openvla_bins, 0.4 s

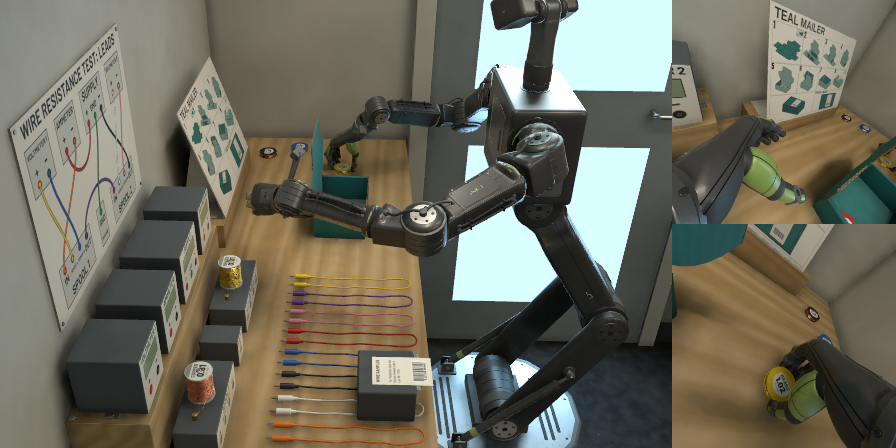R 20 -178 2261, 0 85 53, -95 -16 27, 49, tips 15 13 124, 21 77 125, 4 77 125, -13 69 122, -27 71 109. L -140 -62 1782, 25 14 96, 95 16 -27, 84, tips 15 3 125, 21 -96 126, 4 -96 126, -13 -97 122, -27 -97 106. Base. Camera 1051, 0 -85 -53

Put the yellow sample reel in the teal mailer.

128 97 102 128 128 128 90 128 128 128 128 128 128 128 128 128 128 128 128 128 128 128 128 128 128 128 128 128 222 128 128 128 128 128 128 128 128 128 128 128 128 128 128 128 128 128 128
